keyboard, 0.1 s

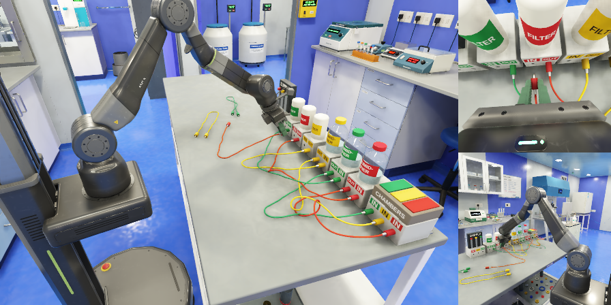R 208 493 942, 45 88 12, 26 0 -96, 13. Base. Camera 547, -1 53 85, 100 2 0

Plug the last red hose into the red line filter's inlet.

> d5 f2 w1 x13
